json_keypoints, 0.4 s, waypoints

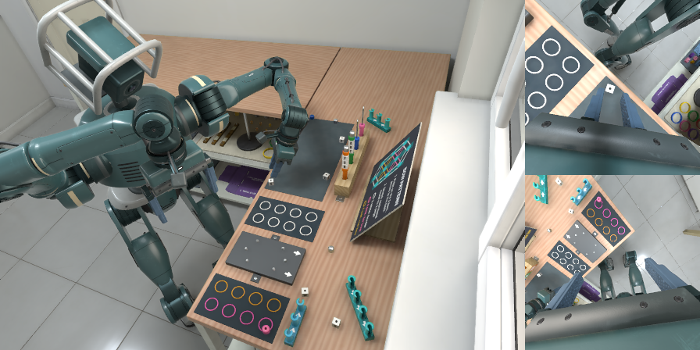R 416 -17 1100, 0 0 -100, 0 -100 0, 110. L 212 322 821, -20 -34 -92, -87 49 1, 30. Base. Camera 955 -133 1638, -63 35 -69, 59 80 -13
{"right": {"points": [416.1, -17.2, 1220.1, 416.1, 47.8, 1100.1, 416.2, -82.2, 1100.1]}, "left": {"points": [236.2, 362.7, 931.3, 189.8, 334.1, 821.5, 233.6, 309.3, 821.0]}, "base": [0.0, 0.0, 0.000]}

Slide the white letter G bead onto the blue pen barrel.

{"right": {"points": [416.1, -17.3, 1220.0, 416.0, 47.7, 1100.0, 416.1, -82.3, 1100.0]}, "left": {"points": [236.3, 348.0, 927.7, 187.3, 322.6, 818.2, 229.0, 294.2, 817.7]}, "base": [-0.1, 0.0, 0.000]}
